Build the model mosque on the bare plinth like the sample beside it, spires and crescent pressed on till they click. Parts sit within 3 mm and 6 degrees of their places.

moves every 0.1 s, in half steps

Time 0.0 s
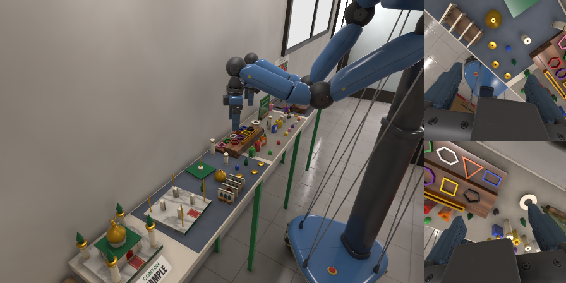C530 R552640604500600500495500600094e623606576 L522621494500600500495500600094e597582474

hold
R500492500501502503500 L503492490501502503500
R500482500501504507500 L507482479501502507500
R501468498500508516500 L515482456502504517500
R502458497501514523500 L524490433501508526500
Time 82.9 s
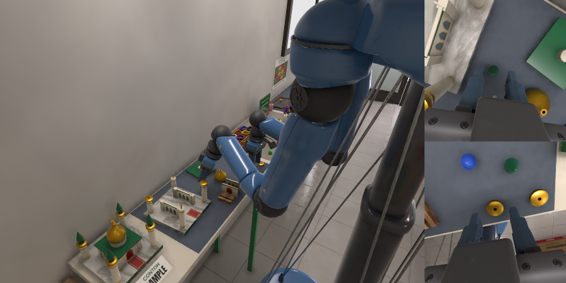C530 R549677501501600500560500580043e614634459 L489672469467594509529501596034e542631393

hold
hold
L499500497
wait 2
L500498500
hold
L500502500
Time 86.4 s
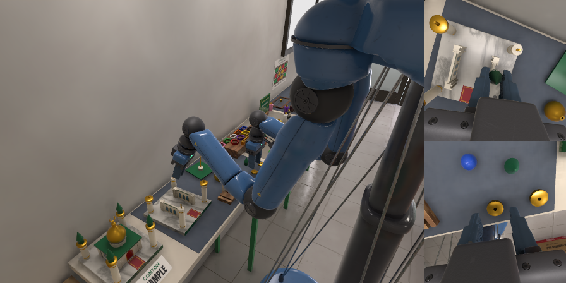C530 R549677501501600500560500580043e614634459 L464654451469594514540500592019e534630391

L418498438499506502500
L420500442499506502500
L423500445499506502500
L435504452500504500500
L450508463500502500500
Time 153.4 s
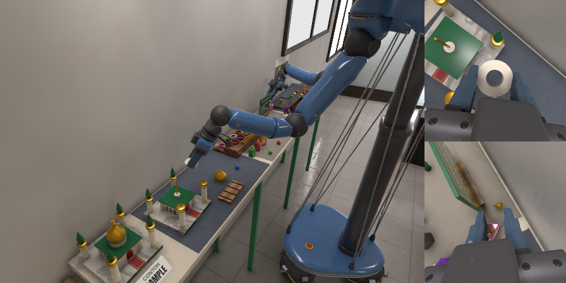C530 R597665682449578464440498580027e667616634 L477648463451587503506500600050e581615482

L452498409499484502500
L459498422499486502500
L467498436500490500500
L477498455500494500500
L484496471500496500500
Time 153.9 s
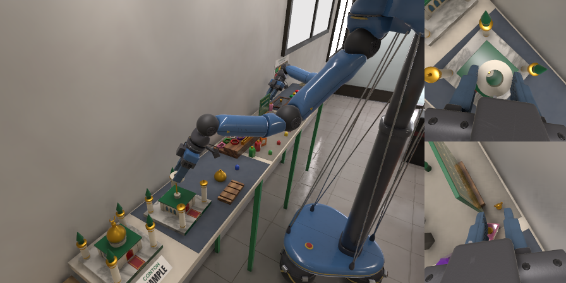C530 R597665682449578464440498580027e667616634 L467648443451587497495500600050e571603473

L492498489
hold
hold
L500498500
R498500499
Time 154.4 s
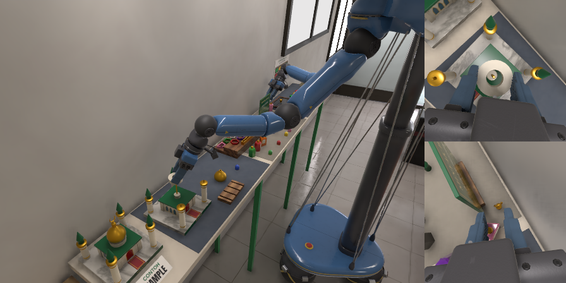C530 R597665682449578464440498580027e667616634 L466648441451587497494500600050e569602472

R492506498501500498500 L500498500497500501500
R487512495501498498500 L499502502496500500500
R483522493501494498500 L499516502
R478530490503494499500 L499532502
R477534487503494499500 L500546500
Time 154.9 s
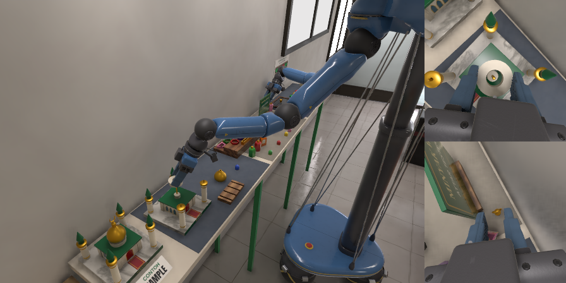C530 R592671680451579463437498578027e664615635 L466653441451587495494502600050e569602472

R480534487 L500554500
R484530488501498498500 L501550498
R485528489 L503538499
R490524492 L503522499
R494520494 L502512501
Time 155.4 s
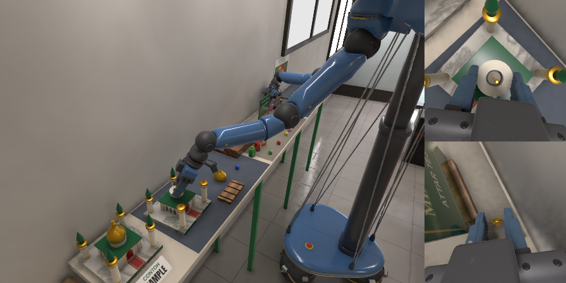C530 R588678678453579462436498577027e660612636 L466663441451587495494502600050e569601472

R495512497 L500506500
R497506498 L500506500
L500506500
L500508500
hold
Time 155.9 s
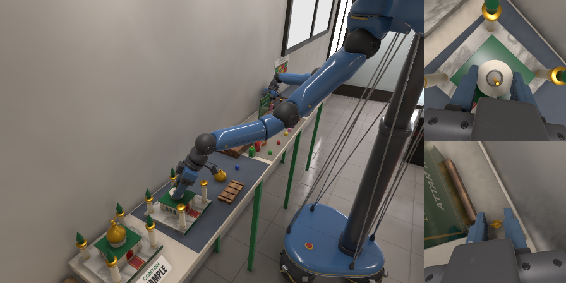C530 R588680677452579462436498577027e660612636 L466665441451587495494502600050e568601472

L502500501
hold
hold
R501500498 L500508500
R501500498502500501473 L501516498500502500518
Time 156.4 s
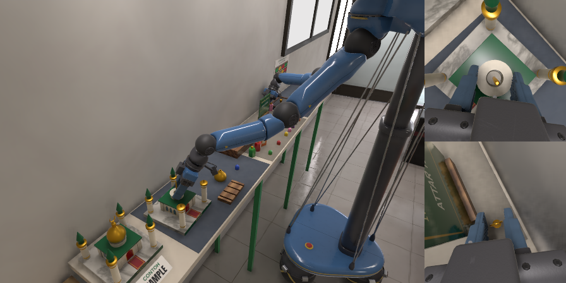C530 R588680677452579462436498577027e660612636 L466666441451587495494502600050e568600472

L501512498
R500500500500500500500
hold
hold
hold
L499494502
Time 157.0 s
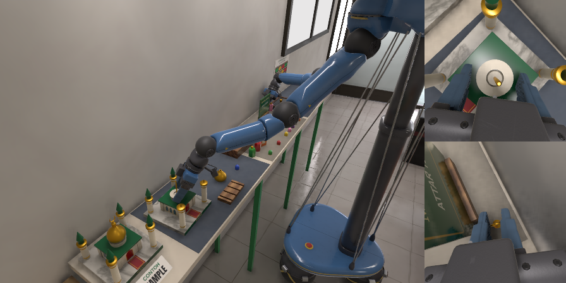C530 R588680677452580463436497577020e660612636 L466668441451587496495502600068e568600472

R502496501 L500478500
R503488502 L500458500
R506478506 L500428500
R510470508 L504408505500500500503
R515462511 L521416523500504500500
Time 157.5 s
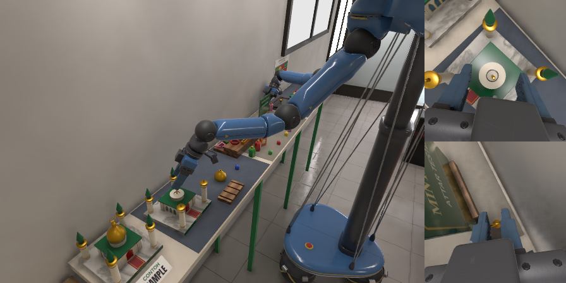C530 R589676678452580463436497577019e661613635 L466653442450587496495502600068e570603473

R520456513 L543442547500510500500
R523454515 L560472565500516500500
R527454513 L572492577500520500500
R534460505 L575500583503522499500
R541470493500502500500 L574502585503522499500
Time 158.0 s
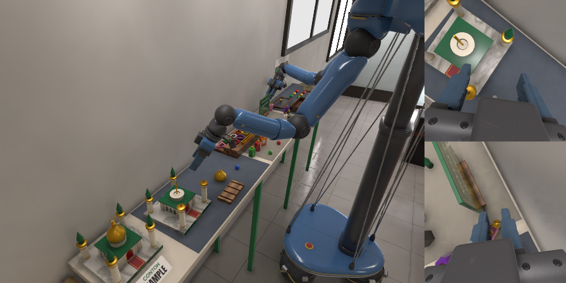C530 R597663681452580463436497577019e665616634 L484645461450587504511502599071e584617481

R543486480500504500500 L573506582501524498500
R543498472498506499500 L575512583501524498500
R539510467497508501500 L572526579503524499500
R532518463500510500500 L568542575503524499500
R521526462500514500500 L557562562500522500500
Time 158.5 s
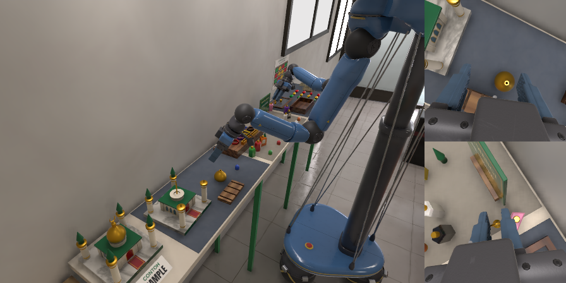C530 R607665673449580467443497582019e674624623 L504652483453587515533501594071e602628489

R513532461500516500500 L543576549500520500500
R502536460500514500500 L526576531503516499500
R496536461500512500500 L513568514503512499500
R493532468500510500500 L506550506500508500500
R490528476500508500500 L503530502500504500500
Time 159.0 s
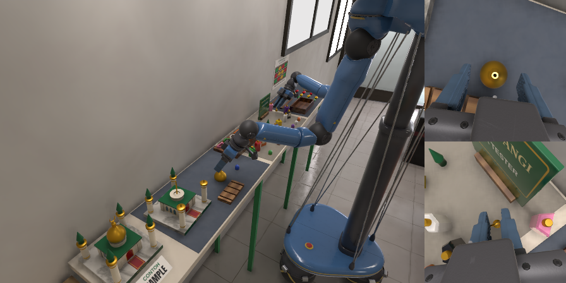C530 R607674663446580473453497588019e680630611 L509669489455587522544501590071e612632492

R493520484500506500500 L501512503500502500500
R497512489
R500506496 L500500500
hold
hold
hold
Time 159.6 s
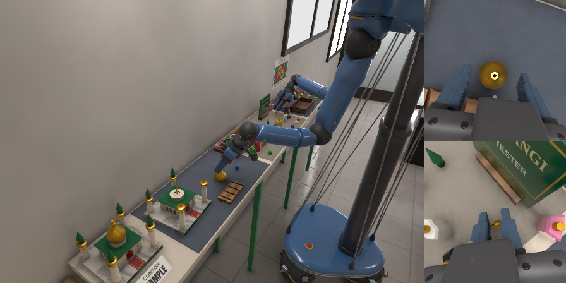C530 R606677661445580474455497589019e681631608 L509670489455587522544501590071e613632492

R500504500 L500512500
R500508500 L500526500
R502512501 L502542501
R502512501 L502552501503502499500
R500510500 L502550501
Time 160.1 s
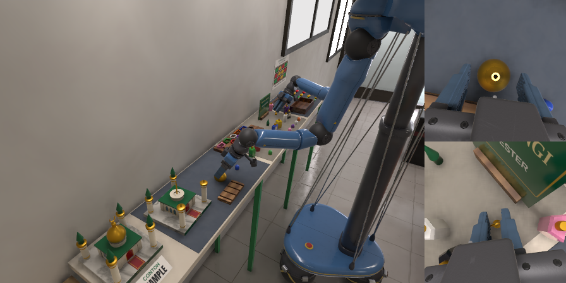C530 R607680661445580474455497589019e681631608 L509679489456587523545500589071e613632492

R500506500 L500538500500500500500
L500526500
L500516500
hold
hold
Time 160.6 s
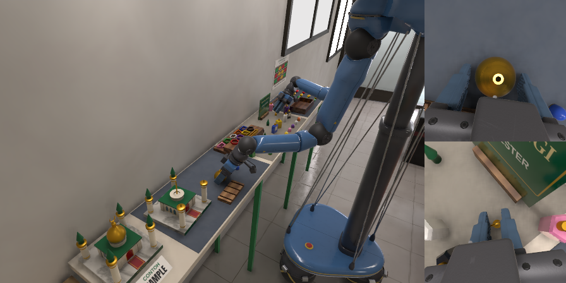C530 R607680661445580474455497589019e681631608 L509685489456587523545500589071e613632493

R501500498500500500510 L501500498500500500460
R501500498500500500508 L501500498500500500460
L500500500500500500460
hold
L500498500500500500460
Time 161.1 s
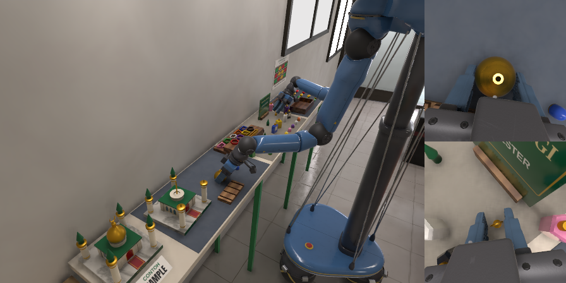C530 R607680661445580474455497589027e681631608 L509686489456587523545500589057e613632492

L500498500500500500490
R500496500 L500496500500500500490
R500478500 L500478500500498500490
R500464500500502500500 L499454497500496500500
R499470502501514498500 L497424494500490500500
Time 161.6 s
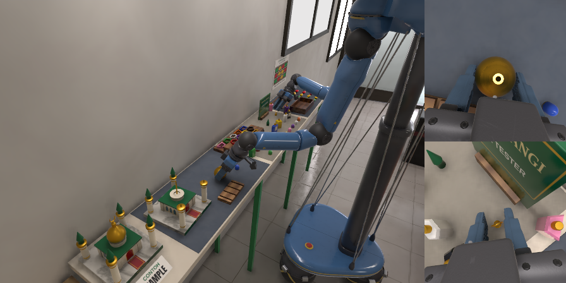C530 R606675661445580476457497590027e681631608 L509679489455587522543499590056e613632493

R500484504500526496500 L491402488500486500500
R500492504501534494500 L482394479500482500500
R500496504501536494500 L472398468500480500500
R501498503501536494500 L457412453500480500500
R500498504501534494500 L445428439500478500500
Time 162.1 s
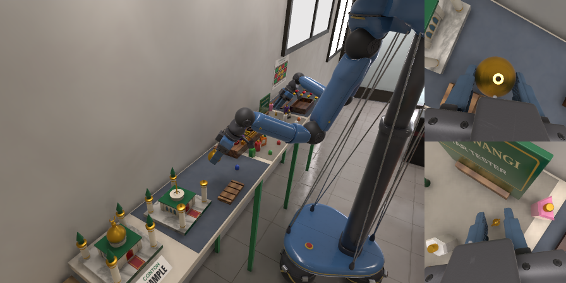C530 R607674662445583495487498599027e684633601 L501652480452587513526500597056e604629490

R501498503499534493500 L435450427500478500500
R500498504499536493500 L430472420498478499500
R501498503499536493500 L428486416499478502500
R503498504499534493500 L428494416499478502500
R503498502499534493500 L428498416499480502500
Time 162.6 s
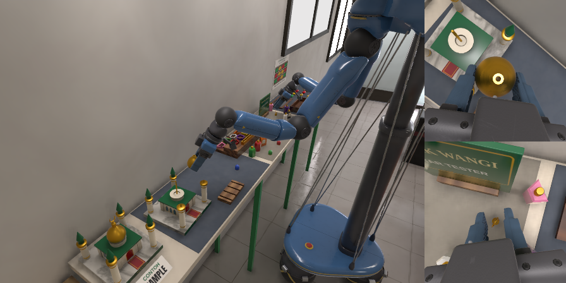C530 R607673664452587512521498598027e686634597 L481647457450587503505500600056e585618481

R502500501498536495500 L430498420499482502500
R502500501497536494500 L441500430498486499500
R502500501497534494500 L452500446498488499500
R502498501497534494500 L467498461499492502500
R503500499497536494500 L480498478499496502500
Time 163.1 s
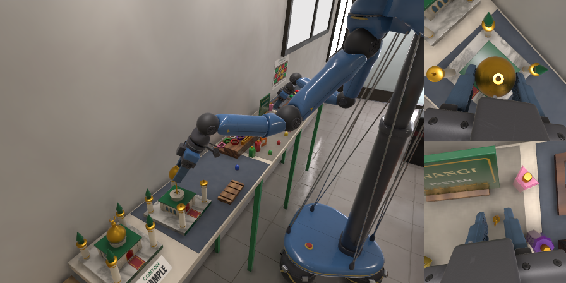C530 R607673664463590524552499585027e686634595 L467647442451587497494500600056e571604473

R504500500496536495500 L491500491
R504500500496534495500
R503500499496534495500
R501500498496536495500
R501500498495534497500
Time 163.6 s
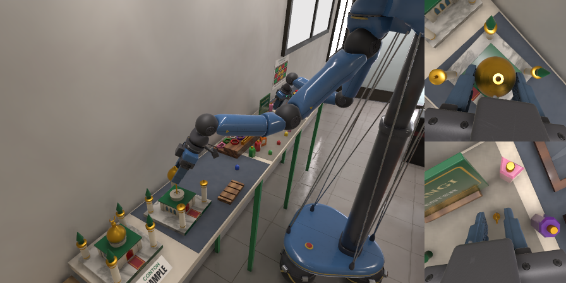C530 R608673663477592530578499563027e683633596 L467647441450587496494501600056e570602472

R502500497493532496500
R504502497495528497500
R503500499497522498500
R501500498497516498500
R501500498498510499500
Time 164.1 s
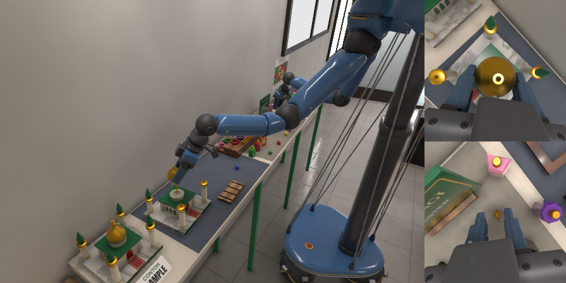C530 R608674663485594531589499545027e680633598 L467647441450587496494501600056e570602472

R501500498
hold
hold
R502516501500496500500 L503504499501500503500
R502536501499492502500 L504512500
R502546501 L502512501
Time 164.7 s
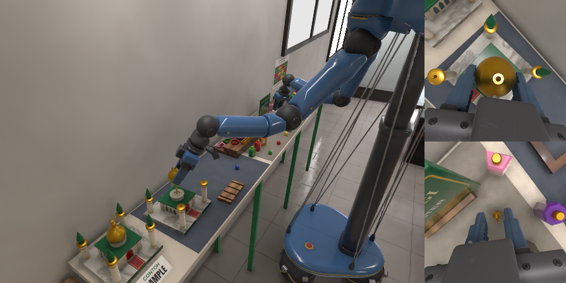C530 R608678663484594530588500547027e681633597 L467648441450586497494500600056e571604472

R500548500 L500508500502502501500
R500538500 L498506499
R500522500 L498506499500500500500
R500508500 L498506499
L500506500
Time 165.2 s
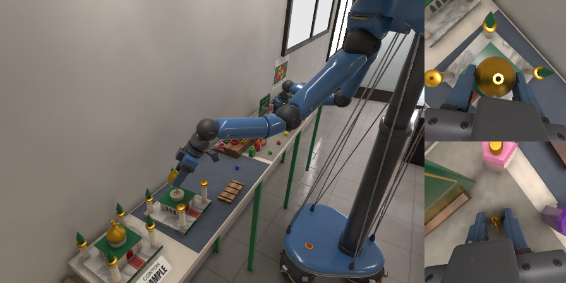C530 R608686663484594530588500547027e681633597 L466650441449586498494499600056e571603472

L502504501
hold
hold
hold
L501522498
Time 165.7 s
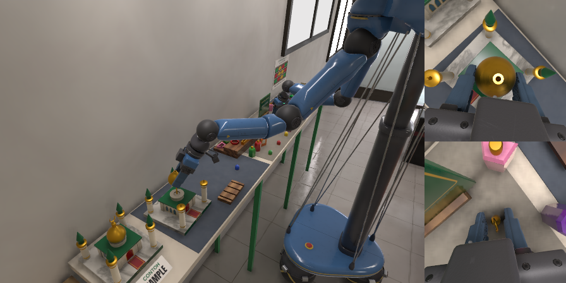C530 R608686663484594530588500547027e681633597 L466652441449586498494500600056e571603472

L501546498
L500556500
L500552500
L502534501
L502514501
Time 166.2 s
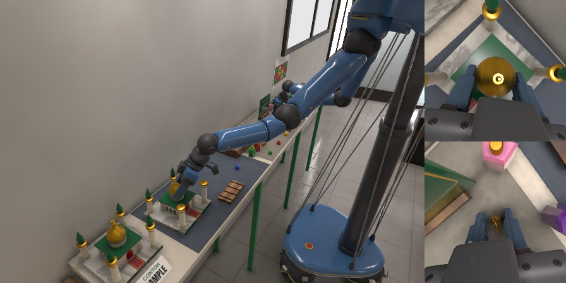C530 R608686663484594530588500547027e681633597 L467664441449586498494500600056e570602472

L502504501
hold
hold
R500500500500500500473 L500500500500500500515
hold
hold
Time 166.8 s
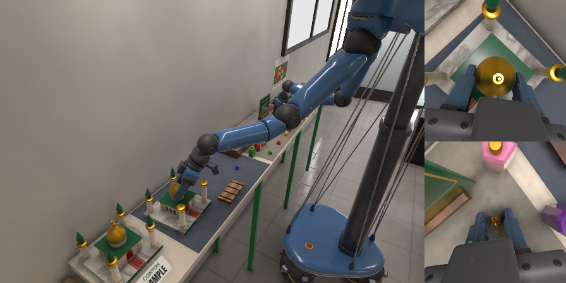C530 R608686663484594530588500547027e681633597 L467665441449586498494500600057e570602472

hold
hold
hold
R501498498500498500500 L500496500
R501482498502494501500 L500478500
